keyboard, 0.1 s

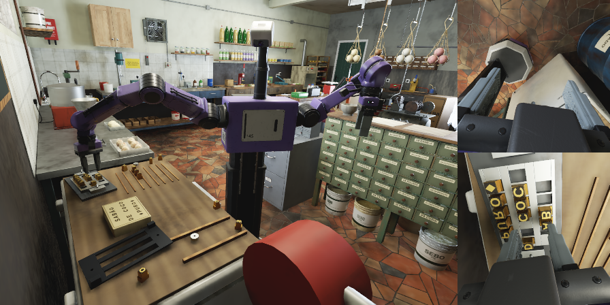R -587 463 970, -1 100 0, 64 0 77, 40. L 502 224 873, 0 100 -1, -33 -1 -94, 94. Base. Camera 562, 1 36 93, 100 -3 0

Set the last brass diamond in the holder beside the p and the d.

R> d10 w23 q2
